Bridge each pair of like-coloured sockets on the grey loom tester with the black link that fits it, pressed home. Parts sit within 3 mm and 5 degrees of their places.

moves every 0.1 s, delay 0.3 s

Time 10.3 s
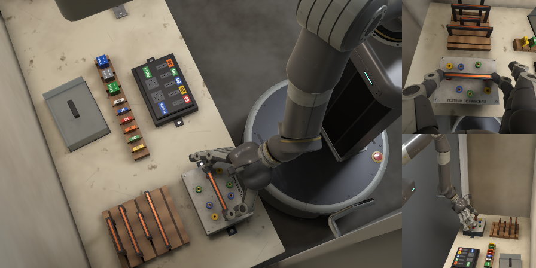C571 R512792313441577474459500591104t500432676i530595676m500560678r470595676e548641346

R500509500
R500511500
R500512500
R500515500
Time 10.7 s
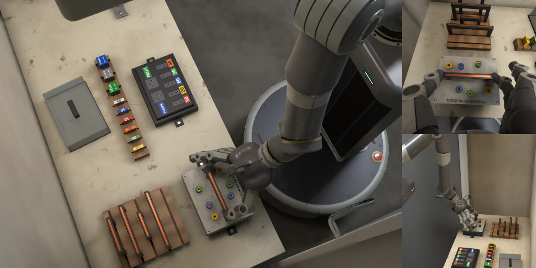C571 R512793313441576473459500591104t500433676i530595676m500560678r470595676e547643345

R499501499500500499500
R499499500
hold
hold
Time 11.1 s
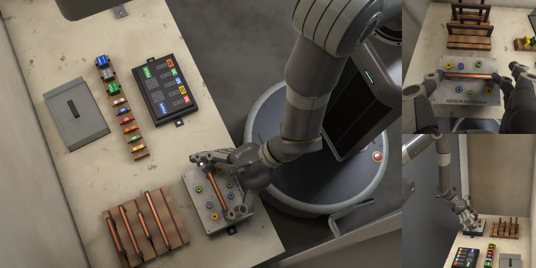C571 R512793313440575473459500591104t500433676i530595676m500560677r470595676e547644344

hold
hold
R500499500
R500497500
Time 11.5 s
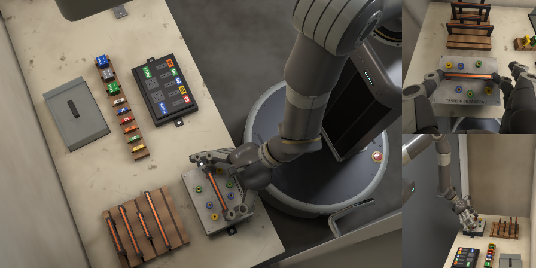C571 R512793313441576473459500591104t500433676i530595676m500560678r470595676e547643345

R500497500
R500497500500500500500
hold
hold
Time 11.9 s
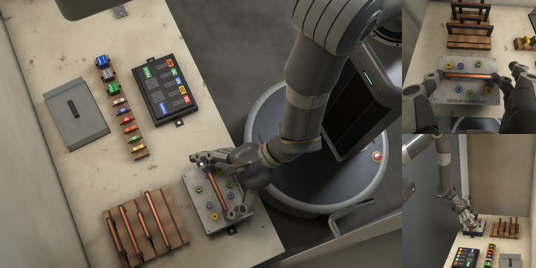C571 R512793313441576474459500591104t500433676i530595676m500560678r470595676e547643345

R500498500t500527499m500459494
R500499500t500499500m500500501
Rt500499500m500501500
Rt500498500m500502500
Rt500497500m500502500
Rt500492501i500508496m500511500r500508496
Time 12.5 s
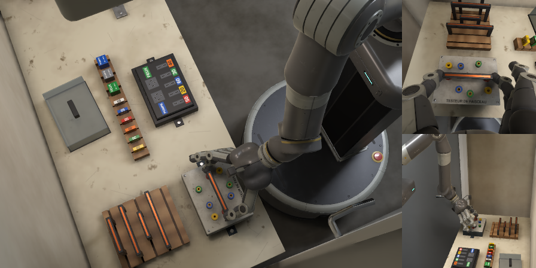C571 R512793313441576474459500591108t500431676i530595676m500562678r470595676e547643345

Rt500489501i500516491m500515500r500517491
Rt500493500i500517490m500511500r500517490
Rt500499500i500516490m500504500r500516489
Ri500513491r500514489
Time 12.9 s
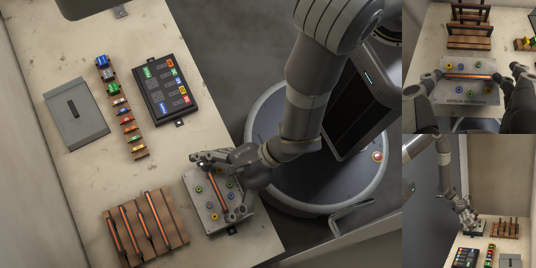C571 R512793313441576473459500591115t500427676i530596675m500566678r470596675e547642345

Ri500511492m500499500
Ri500508494
R500498500t500501500m500497500r500504497
R499488500t500509500m500489500
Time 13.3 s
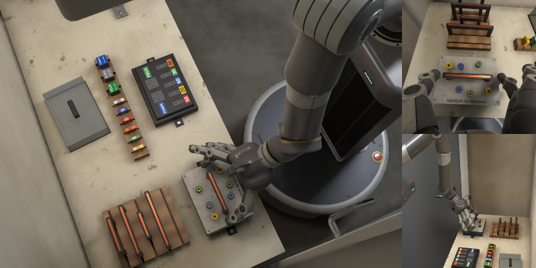C571 R512793313441576473459500591132t500422676i530618662m500576678r470619661e547643345

R494478498t500511500i500501499m500489500
R478480491m500489500
R461488483t500507500m500496500
R452495479t500505500m500496500
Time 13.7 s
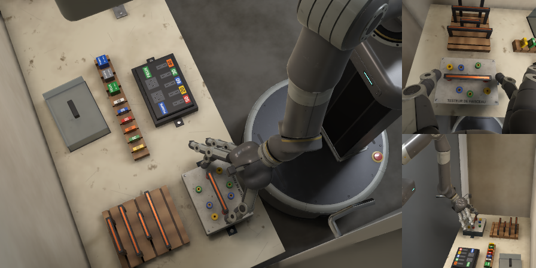C571 R511789313441576473459500591121t500426676i530623659m500570678r470625657e549641346

R451498478t500506500m500496500
R451499479t500506500m500496500
R451501479t500508500i500500499m500482499r500497502
R454504481t500499500i500502498m500498500r500501500
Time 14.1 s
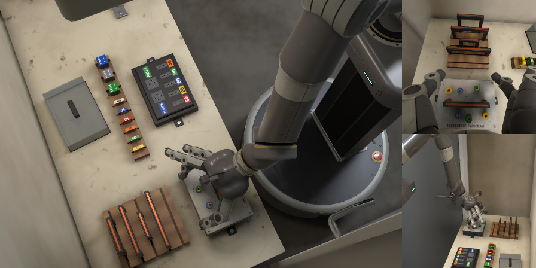C571 R497785306441576474459500591107t500433676i530623659m500563678r470625657e550637349

R461508483t500501500m500496500r500501500
R473512488t500500499m500507500
R485513494i500505496
R494508498
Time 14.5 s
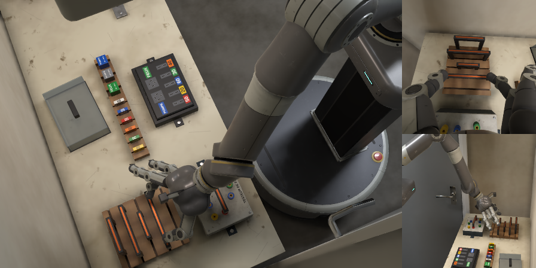C571 R474786296441576474459500591091t500439677i530621661m500553678r470624657e545644346

R499503499i500502498
R501500500r500502498
hold
R500501501t500504500m500496500r500502498
